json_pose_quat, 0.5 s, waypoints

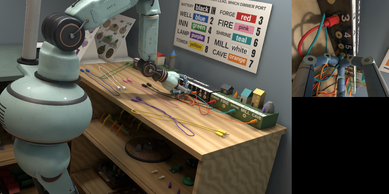R 610 0 34, 88 -17 -45, 26 -61 74, 6, tips 0 -13 133, 5 3 129, -11 9 133. Base. Camera -437 -1158 539, 54 77 -34, 84 -54 11
{"arm": {"position": [0.610, 0.000, 0.034], "rotation": [0.291, 0.785, 0.328, 0.436], "gripper": 0.006, "thumb": [0.000, -0.013, 0.133], "index": [0.005, 0.003, 0.129], "middle": [-0.011, 0.009, 0.133]}, "base": [0.000, 0.000, 0.000]}

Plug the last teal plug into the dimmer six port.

{"arm": {"position": [0.616, 0.001, 0.033], "rotation": [0.292, 0.786, 0.326, 0.436], "gripper": 0.000, "thumb": [0.000, -0.006, 0.128], "index": [0.002, 0.001, 0.127], "middle": [-0.001, 0.001, 0.126]}, "base": [-0.001, 0.000, 0.000]}
